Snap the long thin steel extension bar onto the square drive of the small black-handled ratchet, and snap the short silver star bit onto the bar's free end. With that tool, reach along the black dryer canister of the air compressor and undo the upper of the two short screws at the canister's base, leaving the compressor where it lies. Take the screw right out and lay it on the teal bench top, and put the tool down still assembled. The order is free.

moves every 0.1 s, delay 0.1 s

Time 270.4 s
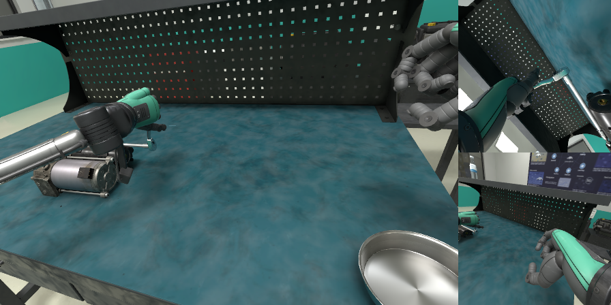C531 R550530322450578537510463592017t517525607i517570608m506544574r490540566l479539560e620530217 L436548393441512580419491442000t564404579i523458558m506461553r488462547l471460544e387543280 E519513

L500501509489500502500
L500501510489500502500
L501502511488500503500
L502505515482500504500
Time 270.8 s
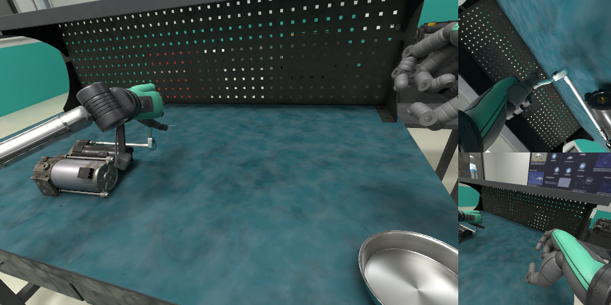C531 R550530322450578537510463592017t517525607i517570608m506544574r490540566l479539560e620530217 L437549397440524576420477444000t564404579i523458558m506461553r488462547l471460544e393541287 E519513

L503507516480500505500
L500501503496500501500
L495494488517500496500
L492492478529500493500
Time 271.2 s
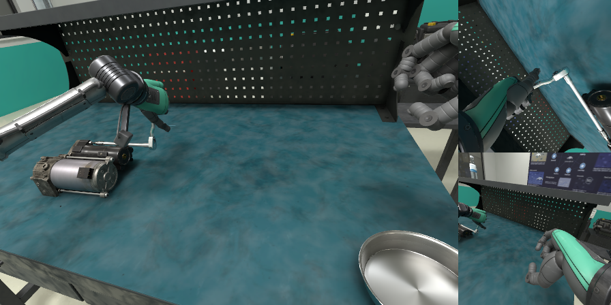C531 R550530322450578537510463592017t517525607i517570608m506544574r490540566l479539560e620530216 L438551401438534571422464449000t564404579i523458558m506461553r488462547l471460544e398540291 E519513

L491496475533501492500
L491498475534501492500
L491501477532501492500
L491504478531501493500
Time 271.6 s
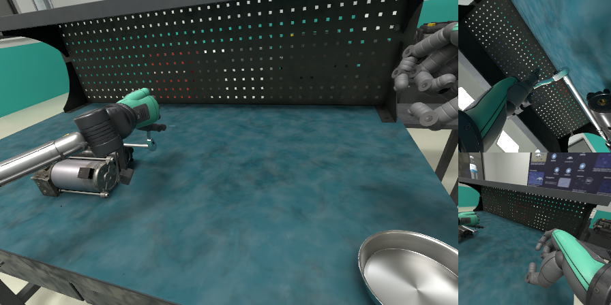C531 R550530322450578537510463592017t517525607i517570608m506544574r490540566l479539560e620530217 L435547391441506580420499441000t564404579i523458558m506461553r488462547l471460544e386544278 E519513

L494504485522501495500
L497502498506501499500
L499500507495500501500
L500499509492499502500
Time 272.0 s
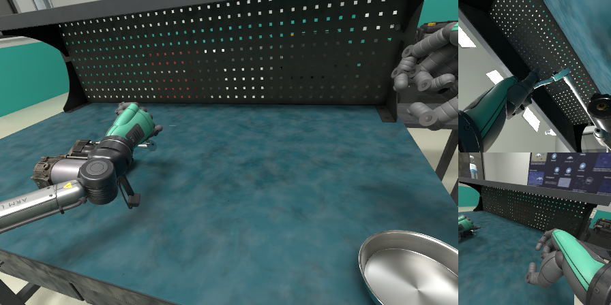C531 R550530322450578537510463592017t517525607i517570608m506544574r490540566l479539560e620530217 L434548384442488580419521445000t564404579i523458558m506461553r488462547l471460544e383546273 E519513

L499498509491500502500
L499498509491500502500
L500499509491500502500
L500500510490500502500
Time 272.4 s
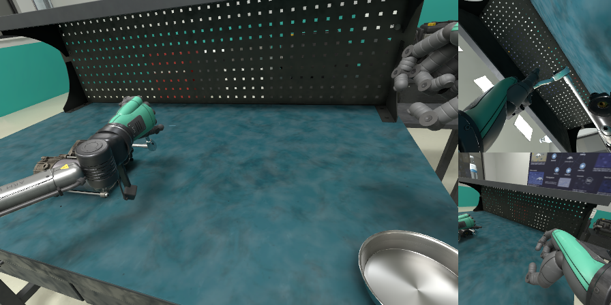C531 R550530322450578537510463592017t517525607i517570608m506544574r490540566l479539560e620530217 L435547388441496581419510442000t564404579i523458558m506461553r488462547l471460544e384545275 E519513

L500500510490500502500e504494507
L500501510490500502500
L500501510489500502500
L500501510489500502500
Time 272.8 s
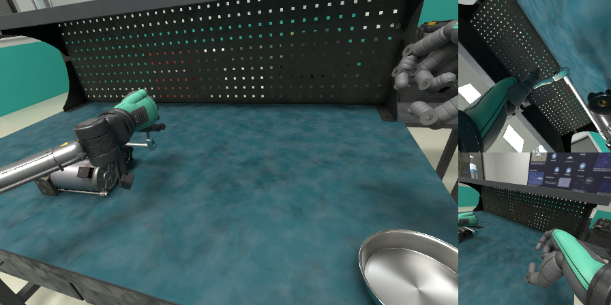C531 R550530321450578537510463592017t517525607i517570608m506544574r490540566l479539560e620530217 L436547391441508580419496441000t564404579i523458558m506461553r488462547l471460544e386543279 E519513

L500501510490500502500
L500501510490500502500
L500501510489500502500
L500501510489500502500
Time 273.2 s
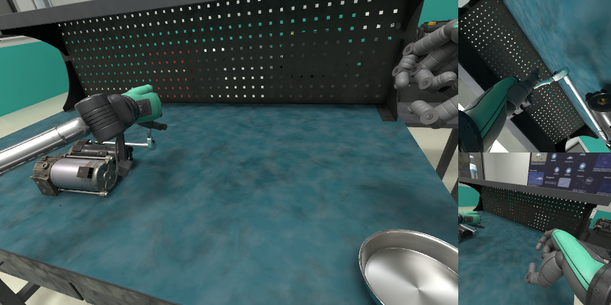C531 R550530321450578537510463592017t517525607i517570608m506544574r490540566l479539560e620530217 L437548395440517578420485442000t564404579i523458558m506461553r488462547l471460544e389542282 E519513

L501501510488500502500
L502504515482500504500
L502506516480500505500
L500501504496500501500
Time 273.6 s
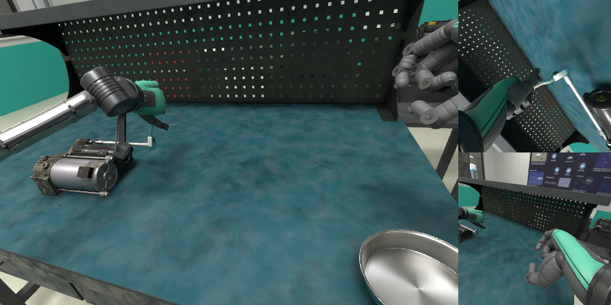C531 R550530321450578537510463592017t517525607i517570608m506544574r490540566l479539560e620530217 L438550399439530573421468447000t564404579i523458558m506461553r488462547l471460544e396540289 E519513

L495494488517500495500
L492492478529500492500
L490495475533501492500
L491499475533501492500
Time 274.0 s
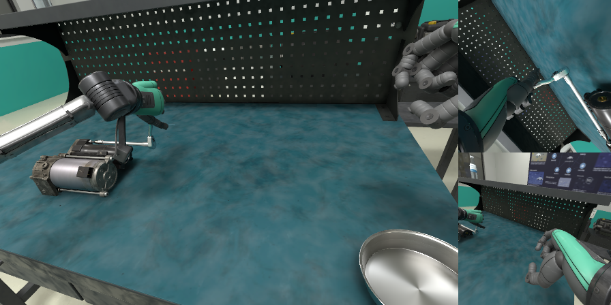C531 R550530321450578537510463592017t517525607i517570608m506544574r490540566l479539560e620530217 L437548396439522576421480443000t564404579i523458558m506461553r488462547l471460544e391542285 E519513

L491502477532501492500
L491504479531501492500
L494503489
L499499507494500501500
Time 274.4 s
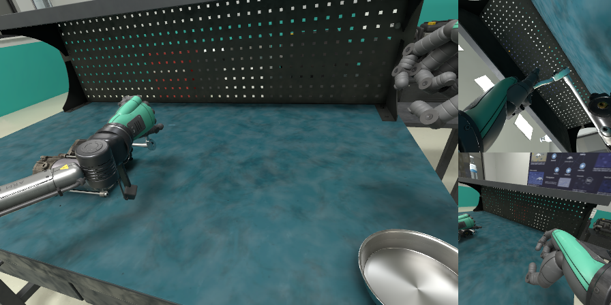C531 R550530322450578537510463592017t517525607i517570608m506544574r490540566l479539560e620530217 L434547386441491580420516443000t564404579i523458558m506461553r488462547l471460544e383545274 E519513

L501497517482500504500
L501499515484501504500
L500500511488500503500e505494508
L499500510489500502500
